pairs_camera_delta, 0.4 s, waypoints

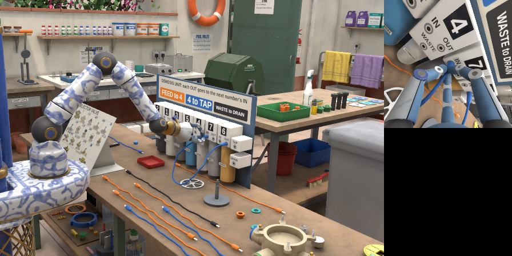R 42 39 1892, 73 21 65, 68 -28 -67, 6, tips 0 -11 147, 8 5 145, -11 5 147. Base. Camera 741, 4 -96 -26

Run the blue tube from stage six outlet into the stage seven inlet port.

position x=-5 y=-3 z=-5 rotation rx=+0.3 ry=-0.1 rz=-0.3 grip=+11 thumb thumb_x=+0 thumb_y=-7 thumb_z=-1 index index_x=+7 index_y=+4 index_z=+2 middle middle_x=-4 middle_y=+4 middle_z=+0 | base forward=+0 left=+0 turn_left=+0.0
